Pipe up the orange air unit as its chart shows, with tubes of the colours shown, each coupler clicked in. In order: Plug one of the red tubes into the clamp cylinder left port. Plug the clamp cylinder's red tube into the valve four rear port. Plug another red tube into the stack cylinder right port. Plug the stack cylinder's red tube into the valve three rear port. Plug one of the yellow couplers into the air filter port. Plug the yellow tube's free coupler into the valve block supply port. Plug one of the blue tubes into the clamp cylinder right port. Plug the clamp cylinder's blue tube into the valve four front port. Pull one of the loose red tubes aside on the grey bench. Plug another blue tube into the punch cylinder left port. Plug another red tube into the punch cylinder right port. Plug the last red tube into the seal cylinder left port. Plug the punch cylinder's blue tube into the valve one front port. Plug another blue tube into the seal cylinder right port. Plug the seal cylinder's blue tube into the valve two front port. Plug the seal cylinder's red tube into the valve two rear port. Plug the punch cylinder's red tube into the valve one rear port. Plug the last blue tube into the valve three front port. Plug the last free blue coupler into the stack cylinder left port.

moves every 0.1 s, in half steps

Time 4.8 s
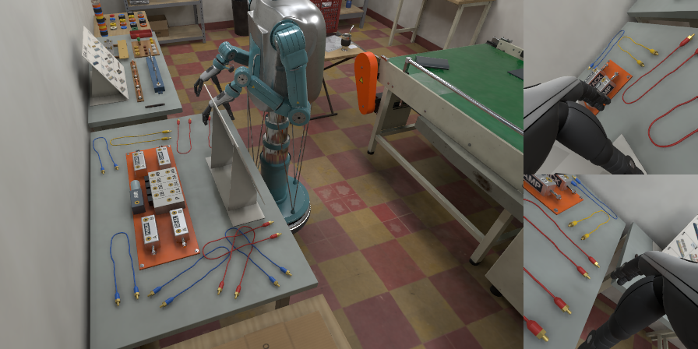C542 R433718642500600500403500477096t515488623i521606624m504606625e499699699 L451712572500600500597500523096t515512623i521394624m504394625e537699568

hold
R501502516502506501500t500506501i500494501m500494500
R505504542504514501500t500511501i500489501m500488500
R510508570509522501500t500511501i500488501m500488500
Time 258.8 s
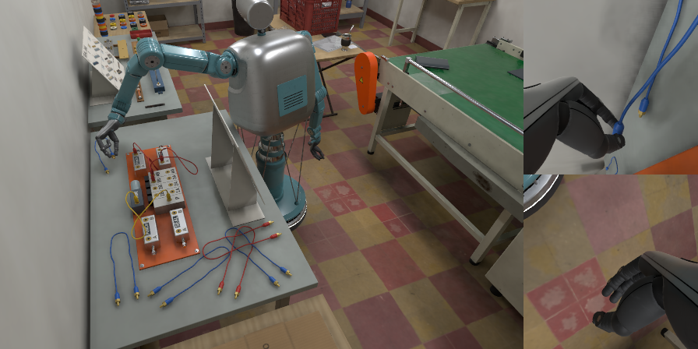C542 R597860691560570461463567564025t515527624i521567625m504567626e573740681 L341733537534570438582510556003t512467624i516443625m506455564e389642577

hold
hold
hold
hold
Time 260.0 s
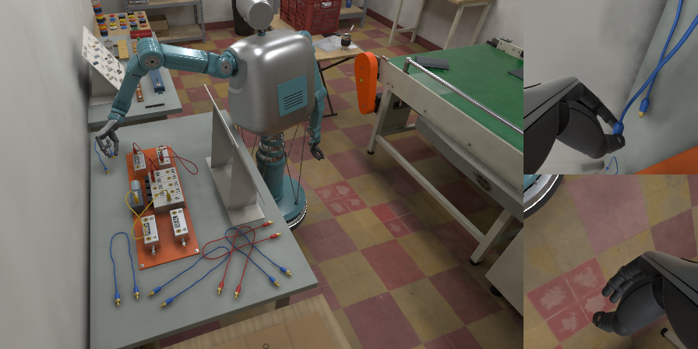C542 R597860691560570461463567564025t515527624i521567625m504567626e573740681 L341733537534570438582510556003t512467624i516443625m506455564e389642577

hold
hold
hold
hold
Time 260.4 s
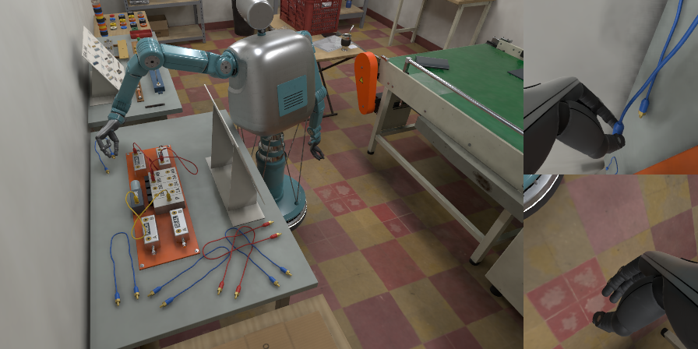C542 R597860691560570461463567564025t515527624i521567625m504567626e573740681 L341733537534570438582510556003t512467624i516443625m506455564e389642577

hold
hold
hold
hold
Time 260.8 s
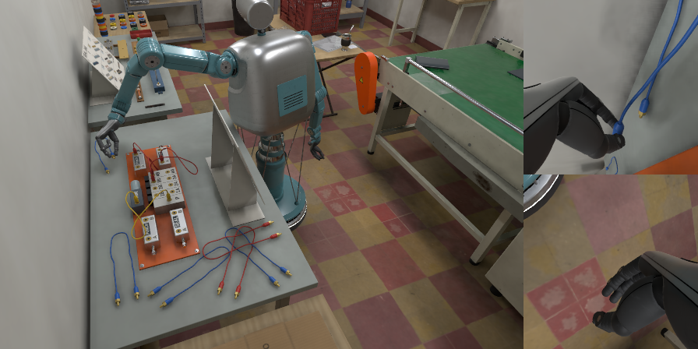C542 R597860691560570461463567564025t515527624i521567625m504567626e573740681 L341733537534570438582510556003t512467624i516443625m506455564e389642577

hold
hold
hold
hold
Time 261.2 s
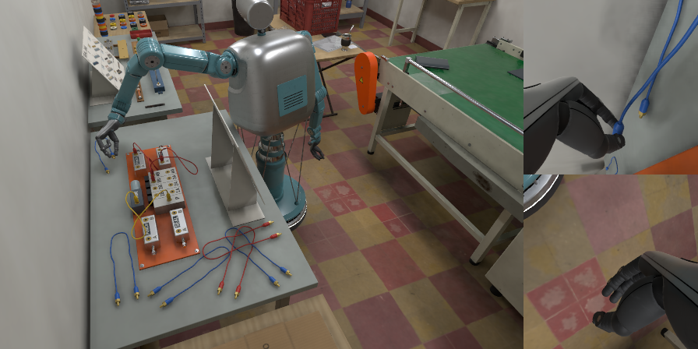C542 R597860691560570461463567564025t515527624i521567625m504567626e573740681 L341733537534570438582510556003t512467624i516443625m506455564e389642577

hold
hold
hold
hold
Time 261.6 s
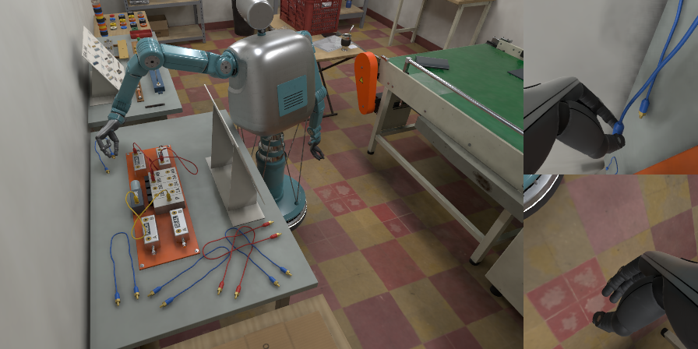C542 R597860691560570461463567564025t515527624i521567625m504567626e573740681 L341733537534570438582510556003t512467624i516443625m506455564e389642577

hold
hold
hold
hold
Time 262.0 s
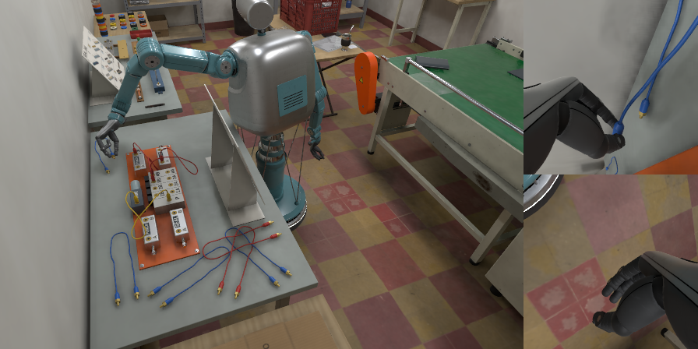C542 R597860691560570461463567564025t515527624i521567625m504567626e573740681 L341733537534570438582510556003t512467624i516443625m506455564e389642577

hold
hold
hold
hold
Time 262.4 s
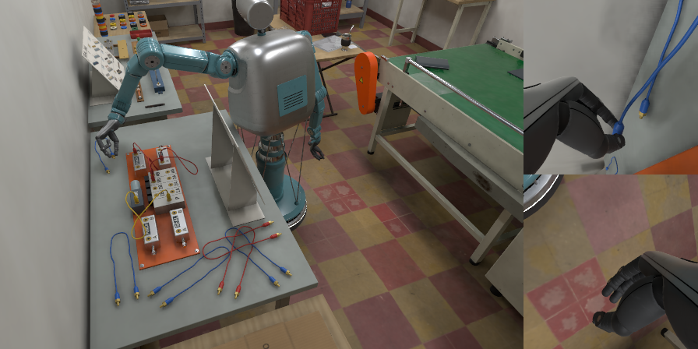C542 R597860691560570461463567564025t515527624i521567625m504567626e573740681 L341733537534570438582510556003t512467624i516443625m506455564e389642577

hold
hold
hold
hold
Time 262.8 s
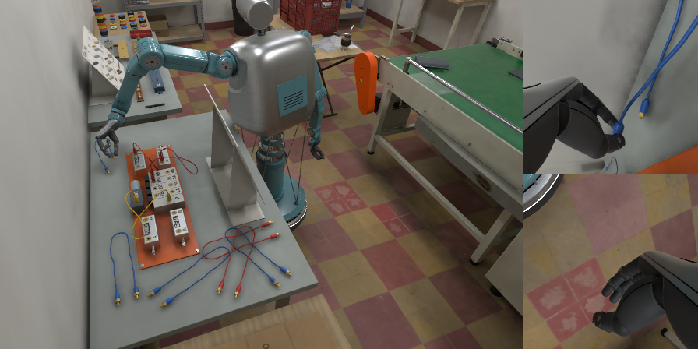C542 R597860691560570461463567564025t515527624i521567625m504567626e573740681 L341733537534570438582510556003t512467624i516443625m506455564e389642577

hold
hold
hold
hold
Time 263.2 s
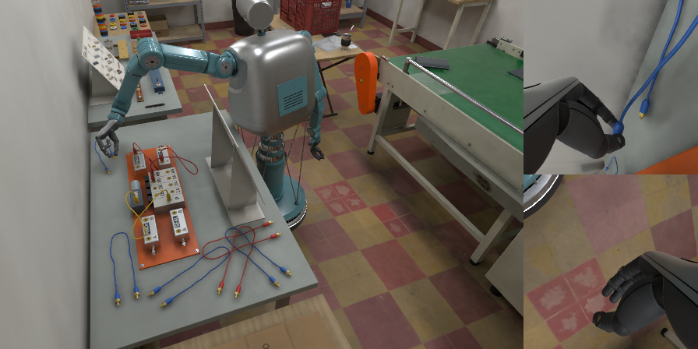C542 R597860691560570461463567564025t515527624i521567625m504567626e573740681 L341733537534570438582510556003t512467624i516443625m506455564e389642577

hold
hold
hold
hold
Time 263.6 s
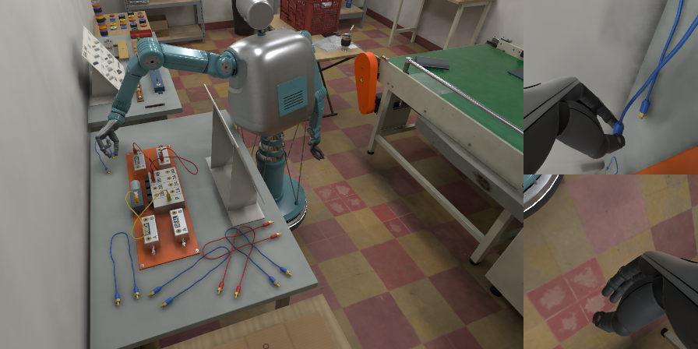C542 R597860691560570461463567564025t515527624i521567625m504567626e573740681 L341733537534570438582510556003t512467624i516443625m506455564e389642577

hold
hold
hold
hold
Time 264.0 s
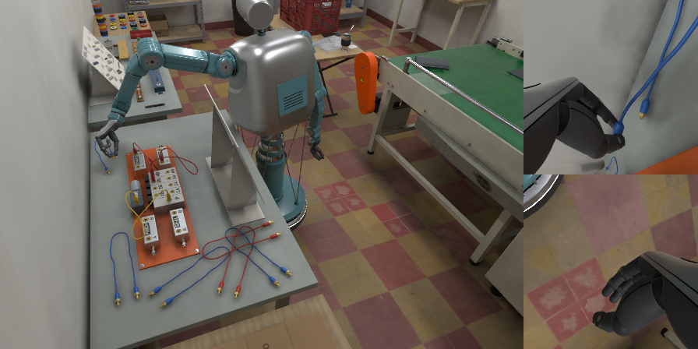C542 R597860691560570461463567564025t515527624i521567625m504567626e573740681 L341733537534570438582510556003t512467624i516443625m506455564e389642577

hold
hold
hold
hold
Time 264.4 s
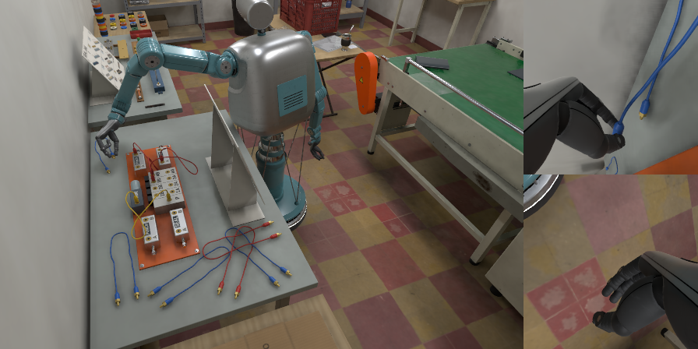C542 R597860691560570461463567564025t515527624i521567625m504567626e573740681 L341733537534570438582510556003t512467624i516443625m506455564e389642577

hold
hold
hold
hold
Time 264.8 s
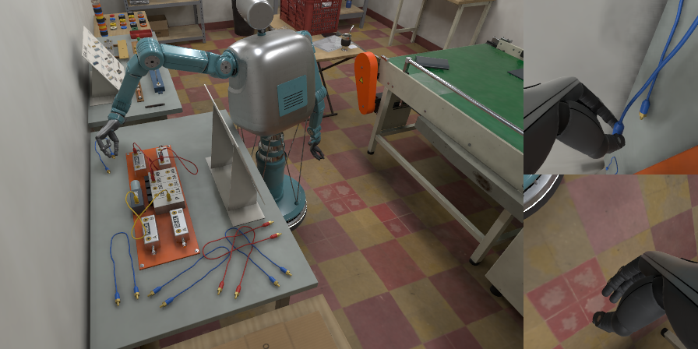C542 R597860691560570461463567564025t515527624i521567625m504567626e573740681 L341733537534570438582510556003t512467624i516443625m506455564e389642577

hold
hold
hold
hold
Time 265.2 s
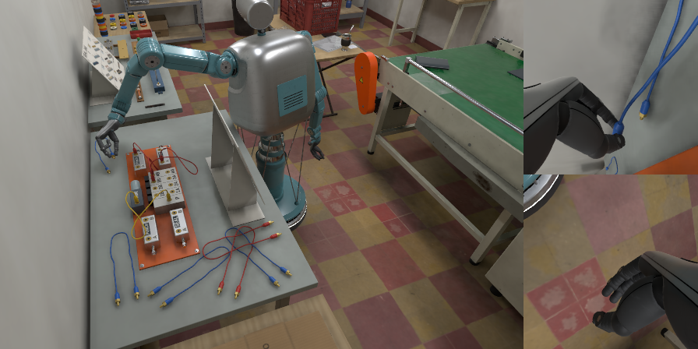C542 R597860691560570461463567564025t515527624i521567625m504567626e573740681 L341733537534570438582510556003t512467624i516443625m506455564e389642577

hold
hold
hold
hold
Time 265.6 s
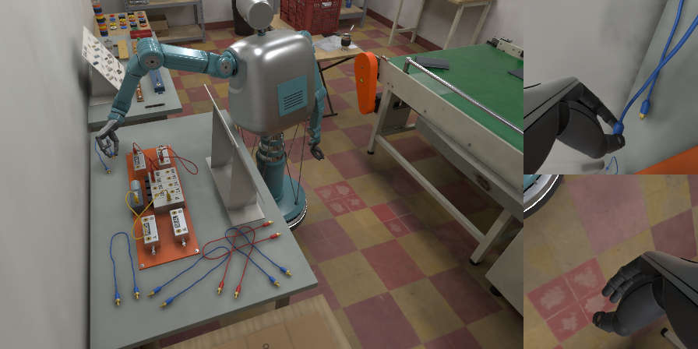C542 R597860691560570461463567564025t515527624i521567625m504567626e573740681 L341733537534570438582510556003t512467624i516443625m506455564e389642577

hold
hold
R500496500 L500496500
R497484501e503484497 L500484500e503484499
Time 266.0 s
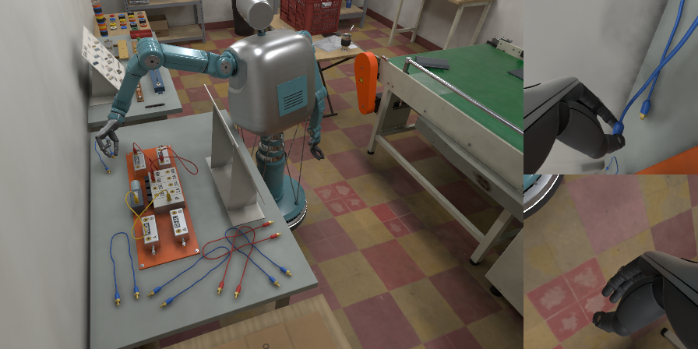C542 R597860691560570461463568564025t515527624i521567625m504567626e573740680 L341732537534570438582510556003t512467624i516443625m506455564e389642577

R497468503e503468499 L500466500e503468497
R499454504502500501500e509454490 L501450498e506454495
R500444500e522448477 L501444498e507450498
R501448498e516452482 L500450500e506454495
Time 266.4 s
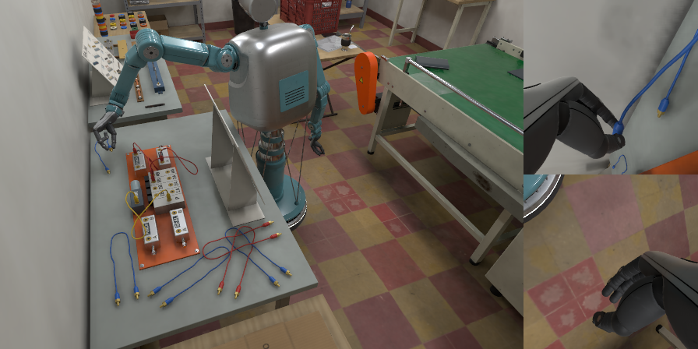C542 R596850691560571461463567564025t515527624i521567625m504567626e576731677 L341722536534571438582510556003t512467624i516443625m506455564e390633577

R501454498e507456492 L500456500e506458494
R501458498e503458497 L500460500e505462491
R501462498498500499500e497460501 L499462502e502466492
R503472499e485470514 L499474502e500476492
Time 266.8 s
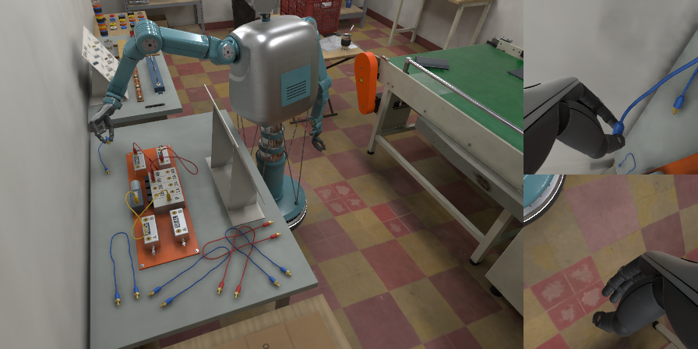C542 R597841691560570461463567564025t515527624i521567625m504567626e577722676 L341714537534571438582510556003t512467624i516443625m506455564e391625575

R501488498 Le499488497
hold
hold
hold
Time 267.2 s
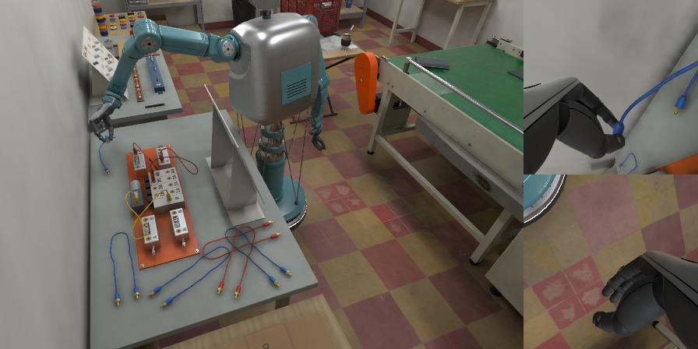C542 R597841691560570461463567564025t515527624i521567625m504567626e575720678 L341713537534570438582510556003t512467624i516443625m506455564e391624575

hold
L498494506505494504500
L496492511512486508500
L495494517517480512500
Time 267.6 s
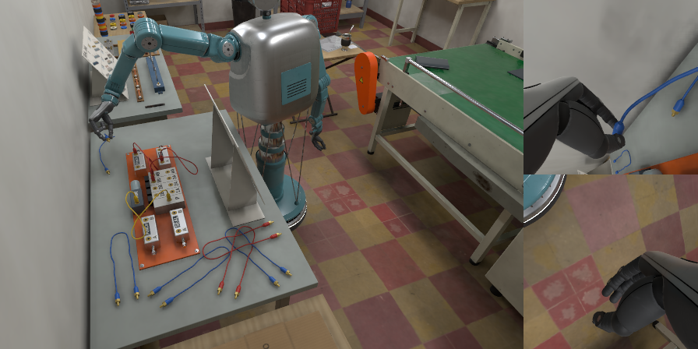C542 R597840691560570461463567564025t515527624i521567625m504567626e575720678 L340712538535575444578510562003t512467624i516443625m506455564e391623574

L493500521521476515500
L492504525521472519500
L494508525519472519500
L496508528519474519500
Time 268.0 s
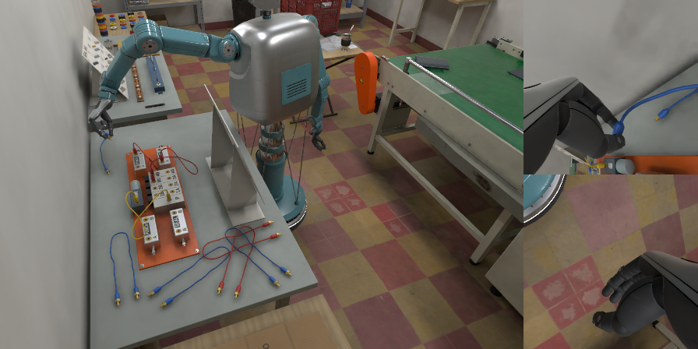C542 R597840691560570461463567564025t515527624i521567625m504567626e575720678 L339714544534586463563508577003t512467624i516443625m506455564e392624572

L497510529519474520500
L499512531518472522500
L501514532516472524500
L503512532514474523500
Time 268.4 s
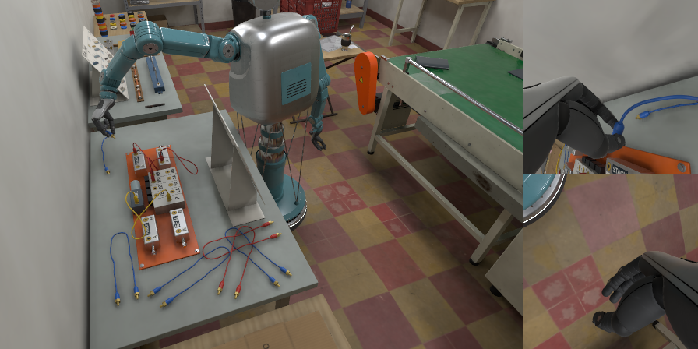C542 R597840691560570461463567564025t515527624i521567625m504567626e575720678 L338717552524595480545507589003t512467624i516443625m506455564e392625571

L506512533514474523500
L508512534513474525500
L511512533511472524500
L515510532509472526500
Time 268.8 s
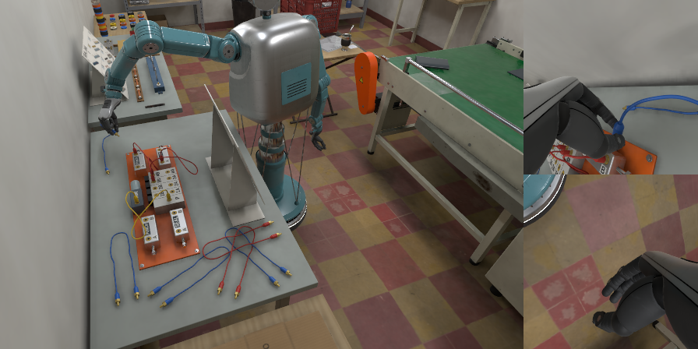C542 R597840691560570461463567564025t515527624i521567625m504567626e575720678 L340719559510599492526505596003t512467624i516443625m506455564e393624570

L520508531509474526500
L523506528508474528500
L527506527506472527500
L530504526504472526500
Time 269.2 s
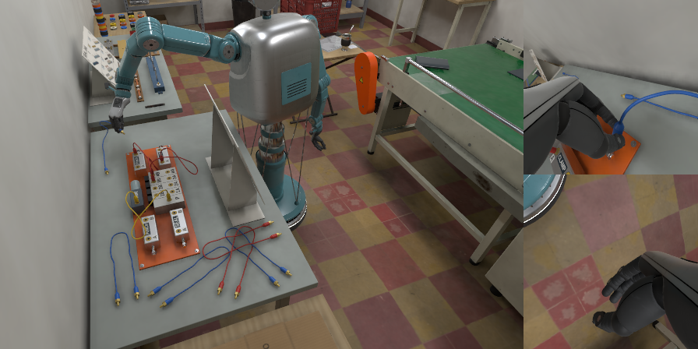C542 R597840691560570461463567564025t515527624i521567625m504567626e575720678 L344721565491600497506504600003t512467624i516443625m506455564e394621570

L532504525502472526500
L538502520502472526500
L543500517500474527500
L544498514497474529500
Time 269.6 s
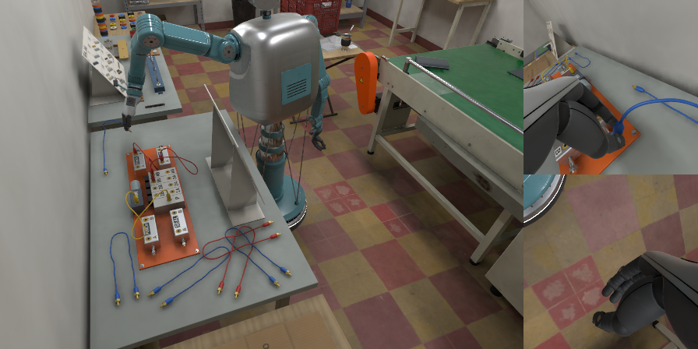C542 R597840691560570461463567564025t515527624i521567625m504567626e575720678 L352721569472596494486502599003t512467624i516443625m506455564e395619571

L546498512497472529500
L548498507496472526500
L549498503496472526500
L551500497494472527500
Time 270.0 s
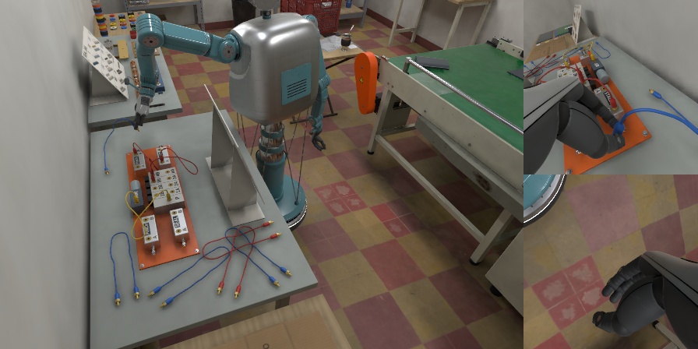C542 R597840691560570461463567564025t515527624i521567625m504567626e575720678 L361720570456588484466500594003t512467624i516443625m506455564e395619572

L552500493492472527500
L554502489490472524500
L553504485488472524500
L556506475487474523500
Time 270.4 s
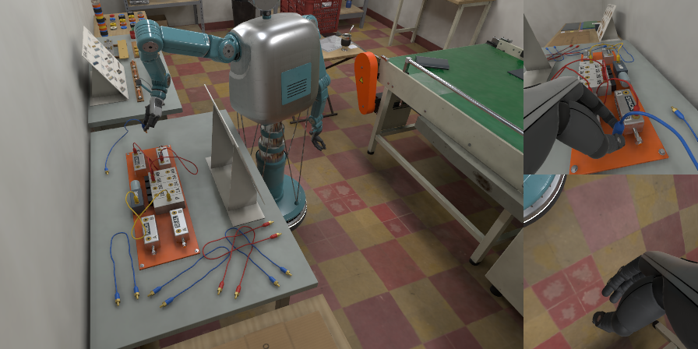C542 R597840691560570461463567564025t515527624i521567625m504567626e575720678 L372720567446578468449500586003t512467624i516443625m506455564e393624571

L559508466487476523500
L564514449491482516500
L566520435495488509500
L554520439
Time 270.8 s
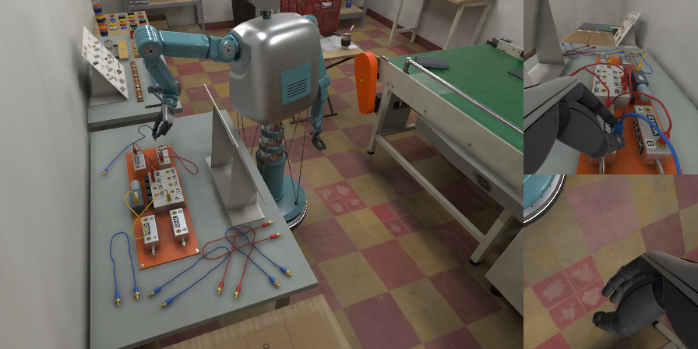C542 R597840691560570461463567564025t515527624i521567625m504567626e575720678 L385723555442570457439499580003t512467624i516443625m506455564e392628570

L537516455499496502500t501491498i501507498
L518508474t501490497i501509497m500500499
Lt502493498i501506498
hold
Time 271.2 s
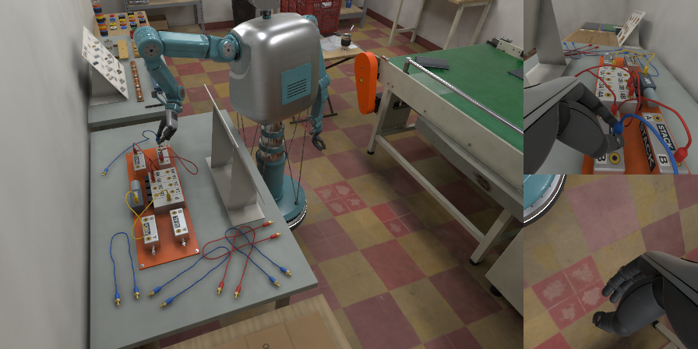C542 R597840691560570461463567564025t515527624i521567625m504567626e575720678 L389725551442569457438498579003t512467624i516443625m506455563e392629569

L499500502498500499500
hold
L500500500
hold
